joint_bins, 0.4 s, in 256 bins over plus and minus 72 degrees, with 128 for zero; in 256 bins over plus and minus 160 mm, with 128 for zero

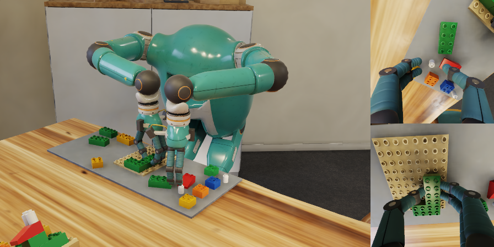R joints 124 24 -83 69 96 -83 -9, 542 88 37, -1 2 -100, 18 98 2, 25, tips 0 -21 144, 12 21 146, -12 21 146. L joints 114 60 -77 71 -85 89 -124, 636 235 63, -1 0 -100, -94 -33 0, 40, tips 0 29 145, 12 -29 146, -12 -29 146. Torso joints 327. Base. Camera 1433 666 552, -83 -43 -36, -47 88 3

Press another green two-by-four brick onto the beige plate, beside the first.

128 128 128 128 128 128 128 65 128 105 136 128 146 133 128 146 133 128 128 128 128 128 128 128 82 128 128 128 128 128 128 128 128 128 128 128 128 128
